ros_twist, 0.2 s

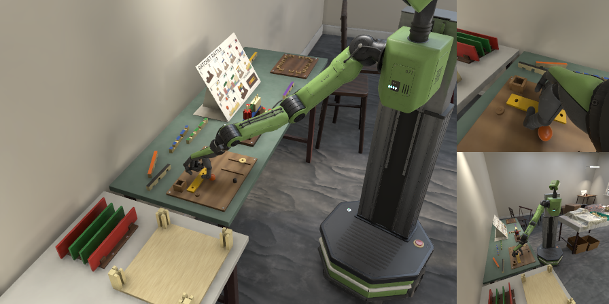R 649 -527 28, 41 8 -91, 26 -97 3, 24, tips 16 20 107, 16 74 108, 6 44 75, -10 40 66. Base. Camera 1510 433 1131, -59 -53 -61, -65 76 -5

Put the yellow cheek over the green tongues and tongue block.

twist: {linear: {x: 0.016, y: 0.004, z: -0.067}, angular: {x: 0.03, y: -0.02, z: 0.04}}
gripper: {position: 0.024}
thumb: {thumb_x: 0.000, thumb_y: 0.000, thumb_z: 0.000}
index: {index_x: 0.000, index_y: 0.000, index_z: 0.000}
middle: {middle_x: 0.000, middle_y: 0.000, middle_z: 0.000}
ring: {ring_x: 0.000, ring_y: 0.000, ring_z: 0.000}
cmd_vel: {linear: {x: 0.000, y: 0.000}, angular: {z: 0.00}}
